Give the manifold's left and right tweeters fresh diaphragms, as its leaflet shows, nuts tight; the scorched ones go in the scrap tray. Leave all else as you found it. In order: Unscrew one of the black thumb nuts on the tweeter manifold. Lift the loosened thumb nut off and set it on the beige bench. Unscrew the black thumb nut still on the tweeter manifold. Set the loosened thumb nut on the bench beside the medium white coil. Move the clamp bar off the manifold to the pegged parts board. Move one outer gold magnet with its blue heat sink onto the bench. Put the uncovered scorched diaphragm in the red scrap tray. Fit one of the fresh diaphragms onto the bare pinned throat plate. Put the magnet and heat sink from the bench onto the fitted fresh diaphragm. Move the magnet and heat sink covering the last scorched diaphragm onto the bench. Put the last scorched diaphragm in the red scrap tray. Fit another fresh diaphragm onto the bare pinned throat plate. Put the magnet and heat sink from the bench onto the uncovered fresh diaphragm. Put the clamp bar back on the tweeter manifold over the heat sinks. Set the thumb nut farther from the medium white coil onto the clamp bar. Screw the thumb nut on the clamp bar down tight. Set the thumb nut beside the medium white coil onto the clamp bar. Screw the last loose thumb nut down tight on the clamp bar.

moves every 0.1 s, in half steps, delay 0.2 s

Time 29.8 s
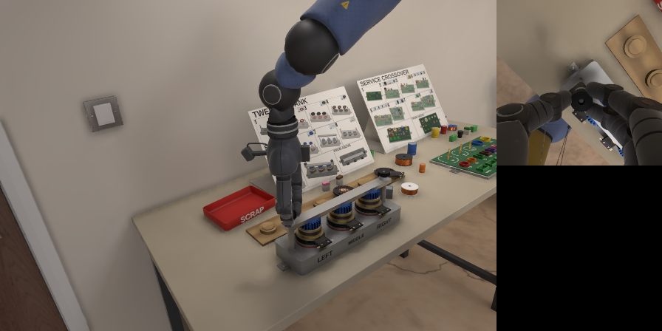C523 R511590397500600501512499599016t500480676i515517677m485519678e610441391

R503496498500424500500
R502496499500462500500e493502493
Rt500532484i500477490m500474489
Rt500528487i500481492m500477491
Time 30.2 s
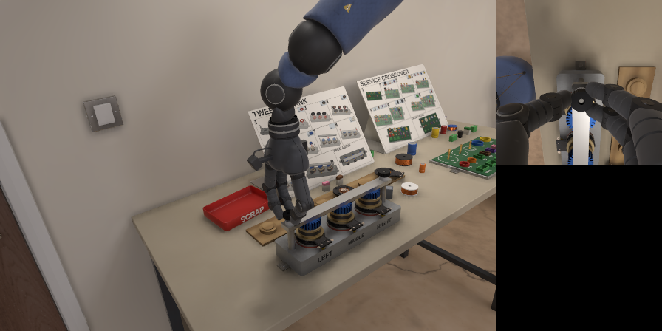C523 R512590397500600501451499587016t500480676i515517677m485520678e608438381

Rt500529486i500480491m500477490
Rt500517493i500489495m500487495
Rt500502500i500499500m500498500e497508517
Rt500499500i500501500m500501500e499510526
Rt500498500i500502500m500502500e499512526
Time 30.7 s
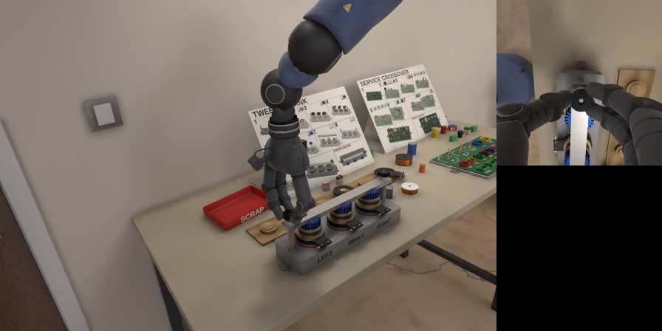C523 R512590397500600500450499587017t500479676i515518677m485520678e608438382

R500498497500520500500t500497499i500503499m500503499
R500498497500564500500t500494499i500508500m500507500
R500498497502598499500t500493499i500509500m500507500
R500498497502608499500t500495500m500505500
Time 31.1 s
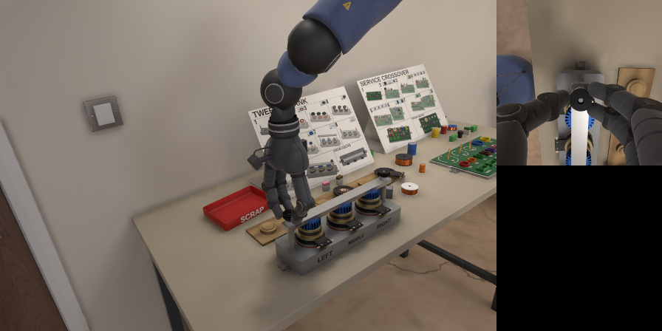C523 R512590398500600500462500592024t500476677i515521677m485523678e610440389

R498498497500608500500i500503500m500502500
R499498498500606500500
R499498498502604499500
R498498497502604499500e496532542
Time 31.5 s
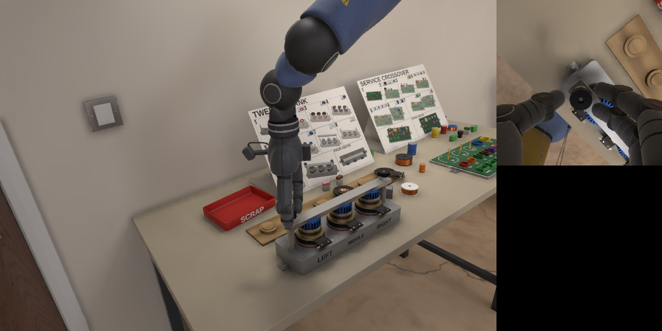C523 R511590398500600500541500591036t500470676i515529678m485529678e612446403

R498498497502604499500
R500498497502604499500
R502500499502604499500
R500500497502602499500e494538539
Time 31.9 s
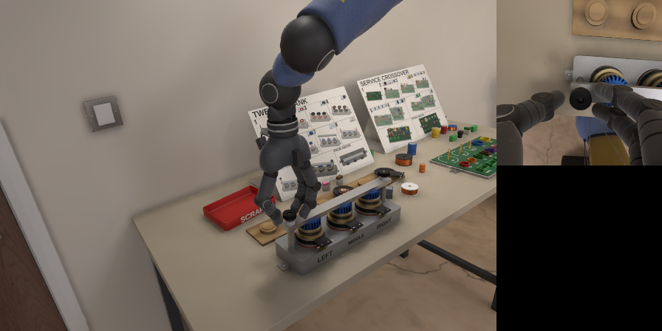C523 R511590398500600500590500543036t500470676i515529678m485529678e612451410

R499498498500602500500
R499498498500602500500e496538535
R500500497502602499500
R500496497502600499500
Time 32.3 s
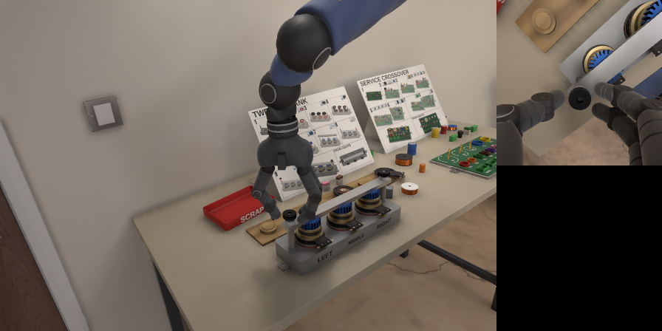C523 R511590398500600500594500467036t500470676i515529678m485529678e613459420

R500498497502600499500e492538530
R500500497502598499500
R500498497500592500500
R500498497500586500500e498520514
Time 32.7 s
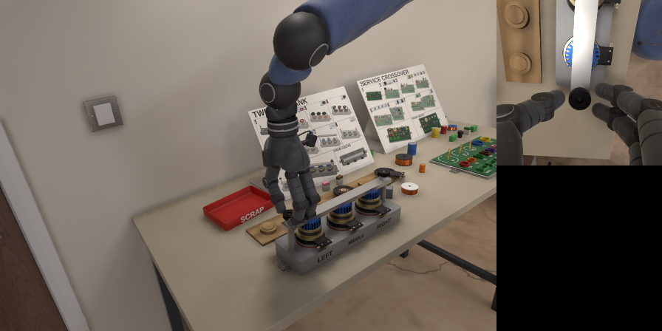C523 R511590398500600500535500406036t500470676i515529678m485529678e612468429

R500498497502584499500
R501498494500588497500e493526515
R502500496500594500500
R502498499500598500500e496536522
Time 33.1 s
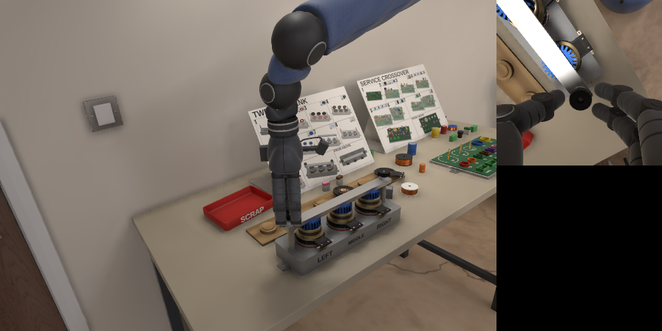C523 R512590398500600500469500405036t500470676i515529678m485529678e612473432

R500498497500596500500
R499498496502596499500
R499498496502596499500e492532516
R501498494500590500500
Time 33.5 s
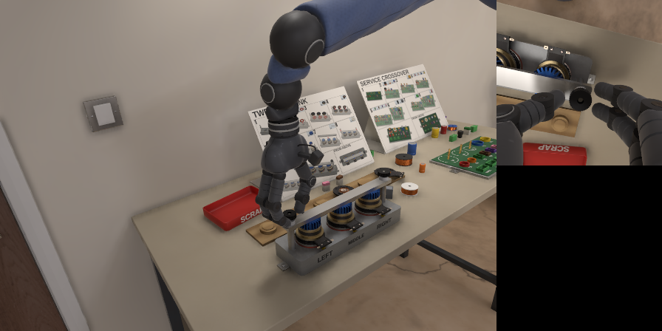C523 R512590398500600500418500442036t500470676i515529678m485529678e612478436

R502498496500558500500
hold
hold
R499498496500500500500
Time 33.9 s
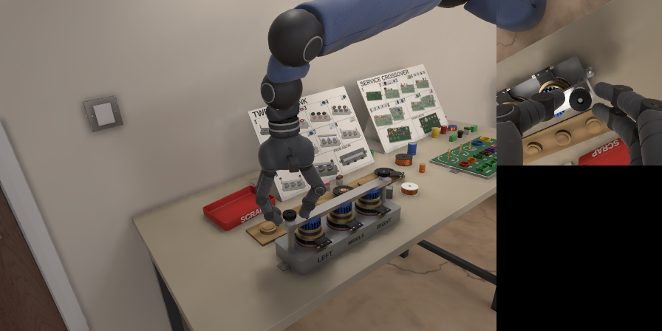C523 R512590398500600500400500502036t500470676i515529678m485529678e611484440

hold
hold
Rt500503500i500498500m500497500e499490491
Rt500511500i500489500m500489500
Rt500511500m500488500e497490492
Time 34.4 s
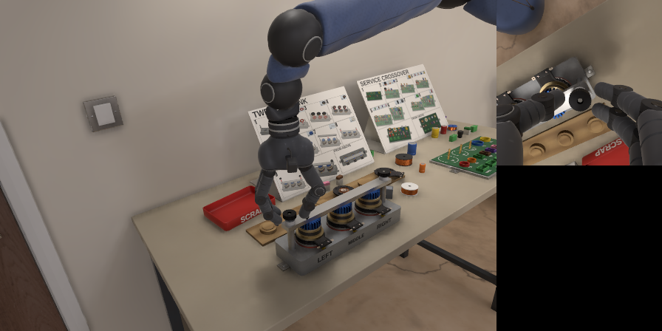C523 R512590398500600500400500502036t500470676i515529678m485529678e611484440

R500498497t500510500i500489500m500490500
Rt500508496i500496498m500495497
R499500498500492500500t500522489i500487493m500484492
R499500498500458500500t500533481i500478488m500475487
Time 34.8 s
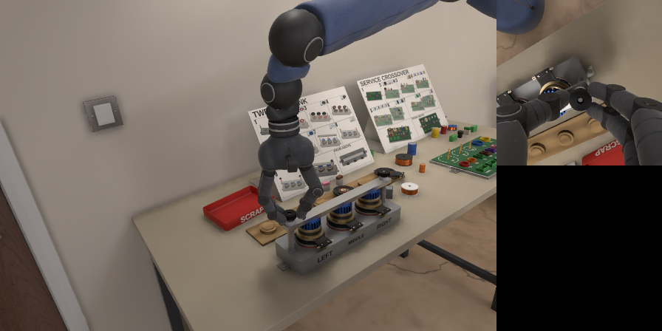C523 R512590398500600500400500502020t500477677i515519678m485520679e612481438

R499496498500420500500t500534481i500477489m500474488e498478484
R499496498500404500500
R497496500501400502500e500468476
R496494498500400500500m500474488
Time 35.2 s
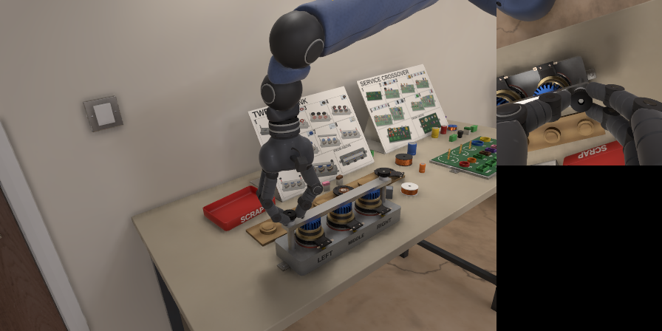C523 R512590398500600500408500462016t500480675i515518676m485519677e612477436

R496494498500398500500
R498494497500398500500e498466474
R496494495500400500500
R496494495500400500500e498466470
